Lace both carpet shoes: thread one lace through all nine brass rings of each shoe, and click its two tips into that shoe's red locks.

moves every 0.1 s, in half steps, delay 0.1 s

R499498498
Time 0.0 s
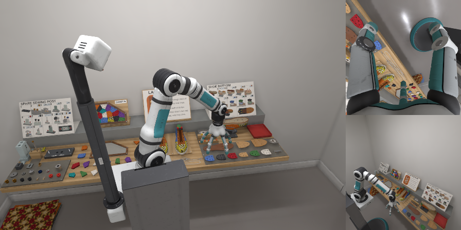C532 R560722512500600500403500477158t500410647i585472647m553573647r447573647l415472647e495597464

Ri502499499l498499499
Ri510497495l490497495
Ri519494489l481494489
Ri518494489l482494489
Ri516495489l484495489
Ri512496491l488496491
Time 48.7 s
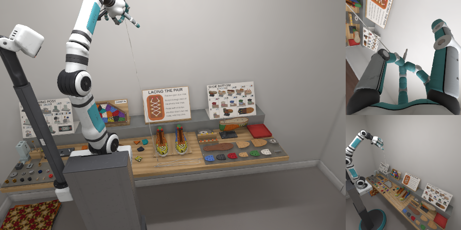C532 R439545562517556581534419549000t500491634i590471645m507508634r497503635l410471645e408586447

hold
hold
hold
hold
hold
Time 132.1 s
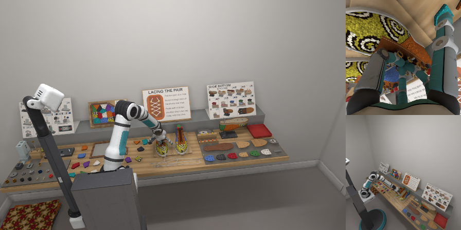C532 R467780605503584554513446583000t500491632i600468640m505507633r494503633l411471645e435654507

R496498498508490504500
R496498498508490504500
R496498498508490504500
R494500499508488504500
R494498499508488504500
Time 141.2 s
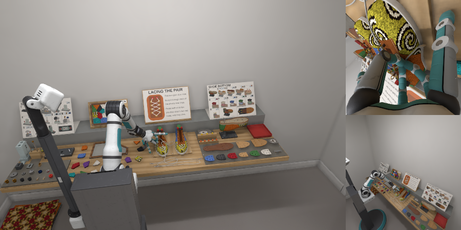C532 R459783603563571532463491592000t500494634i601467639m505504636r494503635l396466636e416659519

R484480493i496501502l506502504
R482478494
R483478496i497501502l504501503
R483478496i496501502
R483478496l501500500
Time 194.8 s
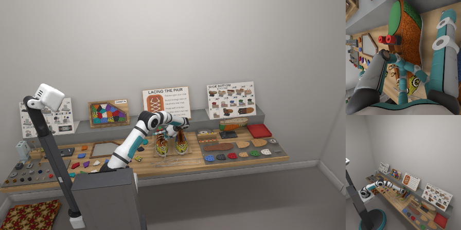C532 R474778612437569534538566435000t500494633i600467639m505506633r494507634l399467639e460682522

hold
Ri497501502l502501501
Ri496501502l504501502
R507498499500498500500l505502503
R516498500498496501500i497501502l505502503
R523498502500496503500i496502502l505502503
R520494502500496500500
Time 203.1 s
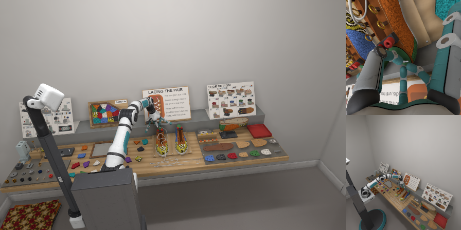C532 R462772638520598502492500600014t500485632i612464630m509512633r492512633l391465633e429686539

R517498499504526533500i501500499l496499496
R517496499503526532500
R514498499500520526500
R510496500500514518500i502499498l496498496
R506498498
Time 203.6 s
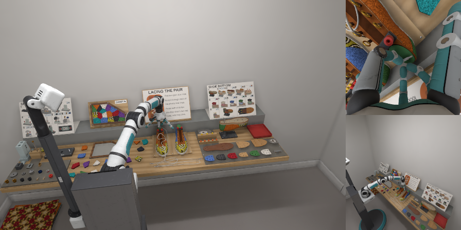C532 R465771638495600502512498599014t500485632i611464631m509512633r492512633l390465632e438692540

R500498497500502503500i502499498
hold
hold
R500498497
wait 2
R500500497502508506500
R500500497503516513500
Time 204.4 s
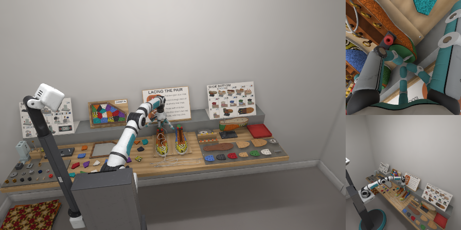C532 R465772638494600502514499599014t500485632i613463629m509512633r492512633l388463630e439693540

R503502497504520517500
R503502497504522520500
R503504497504522523500
R503502497504522523500
R500506497503518519500l499500499
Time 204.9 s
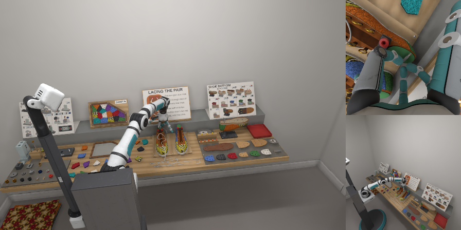C532 R466773638477597508533500594014t500485632i613463629m509512633r492512633l388463630e444695539

R500508497500512513500
R499512498
R499512498
R497508497
hold
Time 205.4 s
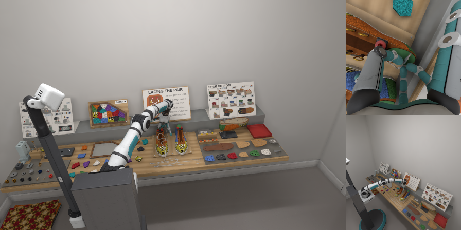C532 R466775638470595510540503592013t500486632i613463629m509512633r492512633l389464631e445696539

Rt500499502
Rt500499502m499498500r501498500
Rt500503502m497496500r503496500
Rm497496500r503496500
Rt500503502m497496500r503495500
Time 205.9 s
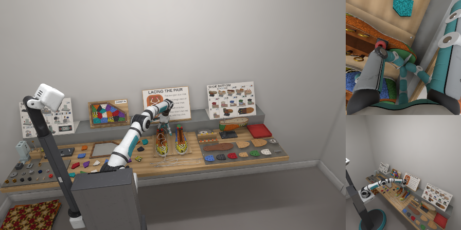C532 R466775638470595510540503592008t500489631i613463629m508510633r493510633l389464631e445696539

Rt500503502m496495500r504495500
Rt500499501m499499499r505494501
R499502498r506494500
Rt500502499i499500501m496497497r503497496
Rt500505497i497501503m495495496r503497494l501500500
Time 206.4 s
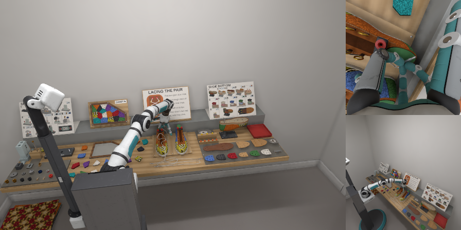C532 R466775638470595511540502592002t500490633i613463629m508508634r496504636l389464631e445697539

Ri495502505l503501503
Ri493503506m495495496r504497496l505502504
R497492497i492503506l505502504
R497482497i494502505l505502504
R499474498i494502504l506502504
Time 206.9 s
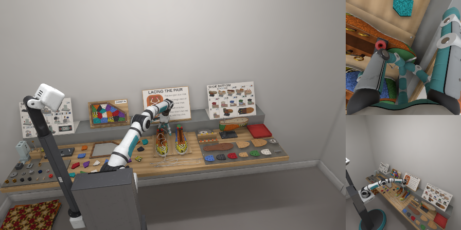C532 R466774638470595510540503592001t500492632i604466637m507508634r495504633l396466637e445696539

R499472498t500502499i494502504m496496497r503499498
R500472497i499500501l501500501
R499476496i499500500l501500500
R497486497i501500499l499500499
R499494498i502499498l498499498
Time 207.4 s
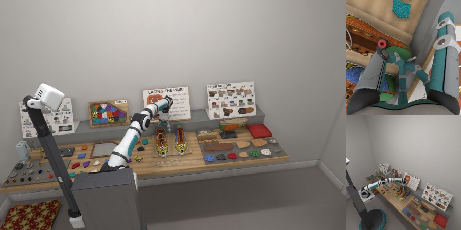C532 R466769638470595510540502592001t500491633i600468640m507508635r495504633l400468640e445694538

Ri502499499l498499499
hold
hold
Ri501500499l499500499
Ri502500498l498500498
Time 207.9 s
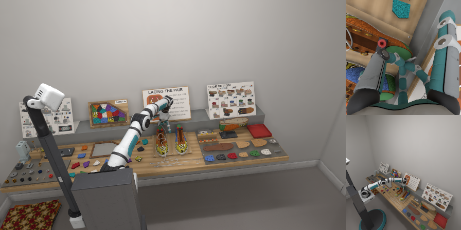C532 R466768638470595510540502592001t500491633i602467639m507508635r495504633l398467639e445694539

hold
Ri499500500l501500500
hold
hold
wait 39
R499490493503500497500
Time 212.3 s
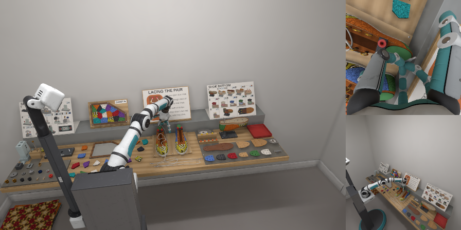C532 R466768638470595510540502592001t500491633i601467638m507508635r495504633l399467638e445694539

R500482487505498493500
R502482475510496487500
R505490462515492477500
R506494451519490469500
R505498449519490466500i500500501m496496496l500500501
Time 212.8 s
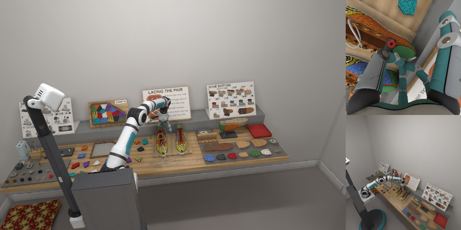C532 R467766631485597520534487593001t500491633i601467638m507508635r495504633l399467638e440675529

R504500455514492470500t500503498i498501501l502501501
R505500465509494477500t500504497i496501503r503498497l504502503
R504498471509496480500
R504498471509496480500t500502498m496497497r503499498l501500501
R505500459511496473500i501500499l499499499
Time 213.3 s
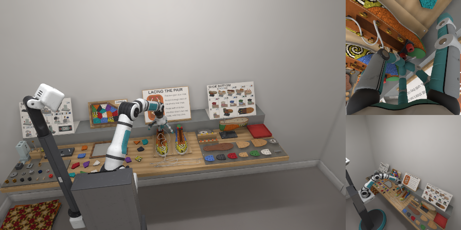C532 R469766622506595530524470592001t500491633i598468641m507507634r495504633l402468641e434661518

R509500451513496466500i502500498l498499498
R507500452512496467500
R503504463510496474500i502499499l498499499
R499512480506498482500i502499499
R496518495502500490500
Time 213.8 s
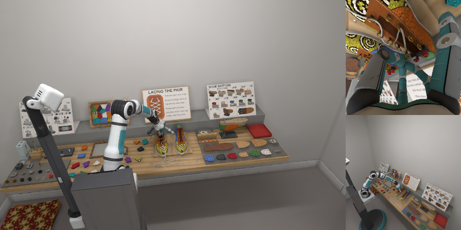C532 R471767613527588539511457589001t500491633i601467639m507507634r495504633l399467639e429654510

R497520505501500494500
R496518508
R497510503
hold
R500498497
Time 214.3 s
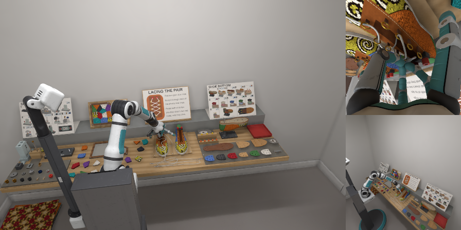C532 R470772614530587540510456589001t500491633i601467638m507507634r495504633l399467639e428655512

hold
hold
hold
hold
hold
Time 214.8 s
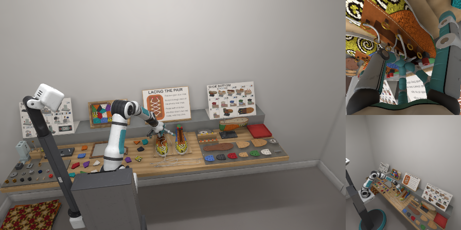C532 R470772614530587540510456589001t500491633i601467638m507507634r495504633l399467639e428655512

hold
R494498502
R490500503500498497500
R488500502502496499500
R492500499503496503500
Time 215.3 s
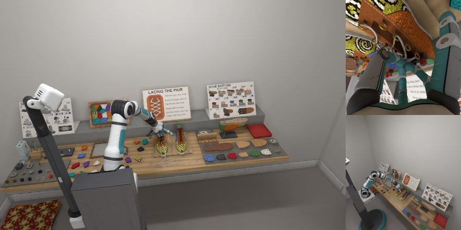C532 R469772615530587540508456589001t500491633i601467638m507507634r495504633l399467639e427655512

R496500501502494506500
R497500500505492506500
R497500500505490506500
R497500500505490506500
R497500500505490506500
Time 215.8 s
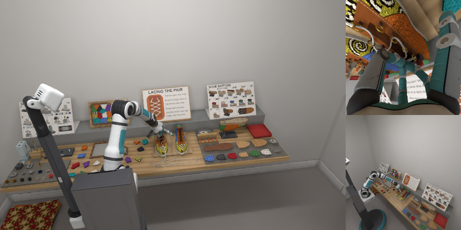C532 R467772616522586545504453588001t500491633i601467638m507507634r495504633l399467639e429655511

R498500501505490506500
R497500500505490506500
R497500500505490506500
R497500500505490506500
R497500500505490506500
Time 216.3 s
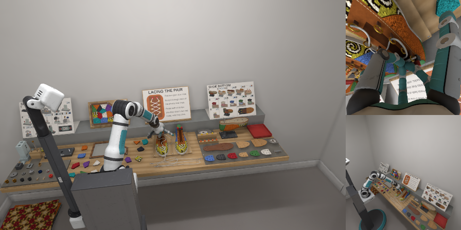C532 R466773617513585551499449586001t500491633i601467638m507507634r495504633l399467639e431655511

R497500500504490507500
R497500500504490507500
R497498500504490507500
R496498498506490508500
R494498499506490508500
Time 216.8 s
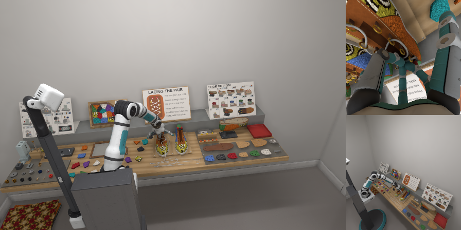C532 R465773617503584555495445584001t500491633i601467638m507507634r495504633l399467639e433655510

R494500499504490507500
R494500499504492507500
R496498498504492507500
hold
R499498498
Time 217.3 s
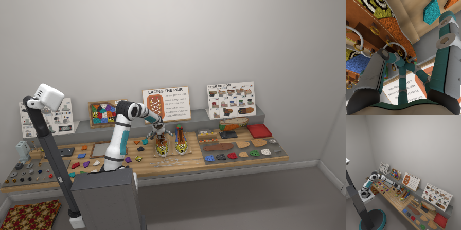C532 R464773617494582557492443582001t500491633i601467638m506508634r495504633l399467639e435656511

hold
hold
hold
hold
R499498498
R497498500
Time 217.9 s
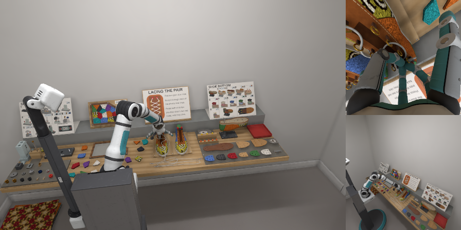C532 R464773617494582557492443582001t500491633i601467638m506507634r495504633l399467639e435656511

hold
R499498498
hold
hold
hold
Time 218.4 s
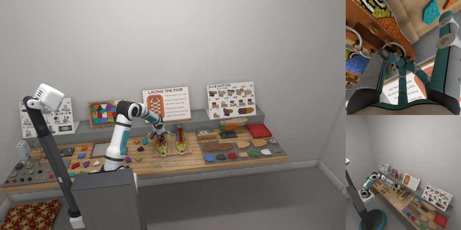C532 R464773618494582557492443582001t500491633i601467638m506507634r495504633l399467639e435656511

Ri501500499m497497497r503500498l498500499
Rt500499499i506498496m499500498r500504499l494499496
Rt500496500i510497492m502503499r498507500l490497492
Rt500495500i510497492m502504499r497507500
Ri505499496l494498495
Ri504499496l497499497
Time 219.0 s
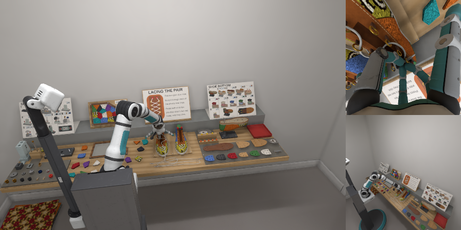C532 R464773618494582557492443582010t500487632i610464632m508510633r492510632l390464632e435656511

Rt500499500
Rr500501500l498499498
R500490497
R497478497500500497500
R496474495498500494500l499500499
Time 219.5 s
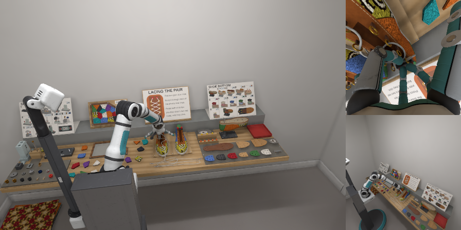C532 R463773618494582557492443582013t500486632i613464629m508511633r491511632l388463630e435656511

R492478494494500489500
R492484494494502484500
R492490494493502479500
R491492495491502476500
R492494496492502475500
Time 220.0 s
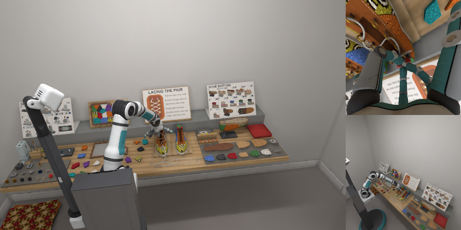C532 R462768616506585553485449584013t500486632i613464629m508511633r491512632l387463629e429653507

R495496497494502477500
R496498498493500479500
R496498498492500478500
R493498498492502475500
R492498499494502474500
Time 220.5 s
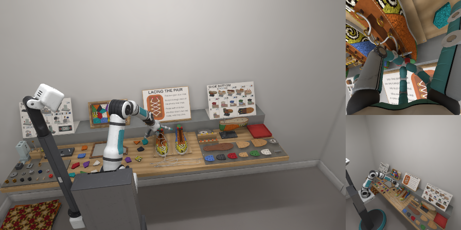C532 R461768616522585547477458587013t500486632i613464629m508511633r491512632l387463629e425652508

R492498496493500472500
R490500498493500470500
R485500497492502465500
R480500498493502467500
R483502498495502475500
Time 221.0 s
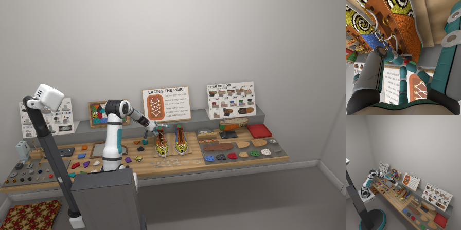C532 R458768615545579541468472590013t500486632i613464629m508511633r491512632l387463629e419654512

R490504498497500487500
hold
hold
hold
hold
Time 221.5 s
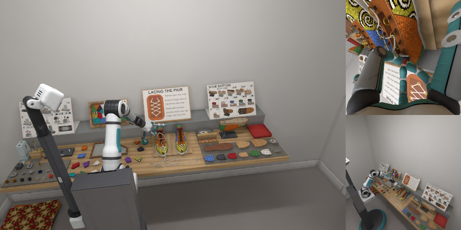C532 R456769616554575539465478591013t500486632i613464629m508511633r491512632l387463629e417655514

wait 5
R502502499505506503500
R502504499512514508500
R502506499519520513500
R502506499522522518500
R503508500521520516500
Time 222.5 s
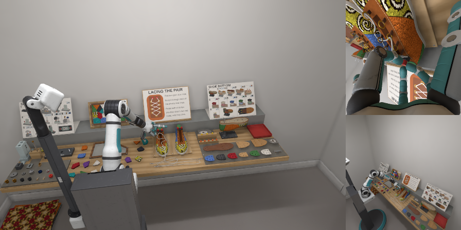C532 R456770616553574541477467591013t500486632i613464629m508511633r491512632l387463629e417655514

R504510499516516513500
R506514501509510508500
R508516504
R508516504
R508510501t500502500m499498500r501499500
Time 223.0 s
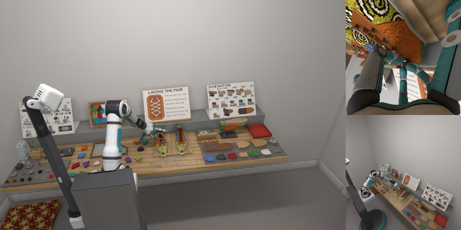C532 R457773617551575543490456589013t500486632i613464629m508511633r491512632l387463629e418657516

R504504499t500505500m497496500r503496500
Rm497496500
Rt500505500m497496500r503496500
Rt500505500m496495501r503496500
Rt500499500m499499499r504495500
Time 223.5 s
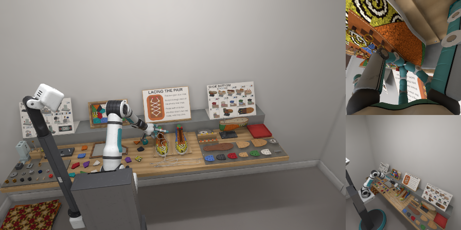C532 R458775617551575543489456589005t500490633i613464629m507508634r493509633l387463629e418657517

Rt500502498i499500501m498498497r502498498l501500501
Rt500504495i496501504m496496494r502497495l504501504
Rt500507495i494502505m494495494r503496494l506502505
Rt500505496i494502505m495496495r503497495l507502506
Rt500503498i494502505m496497496r502497497l506502505
